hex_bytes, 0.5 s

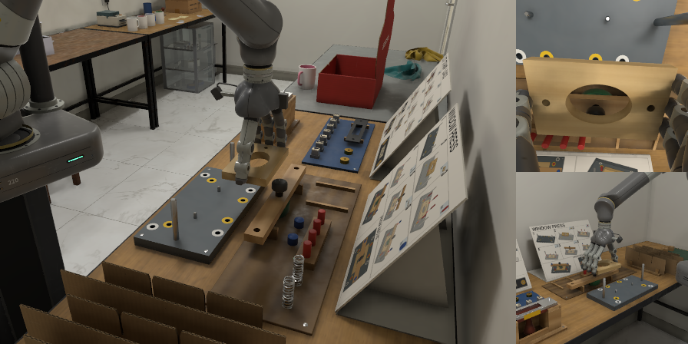R 6 429 892, 1 100 0, 34 0 94, 152, tips 0 -95 175, 30 85 178, 0 85 178, -30 85 178. Base. Camera 1364, 1 46 89, 100 -2 0

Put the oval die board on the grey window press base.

BC35849F77FB8067E612E800800800800800800800800800800800800800800800
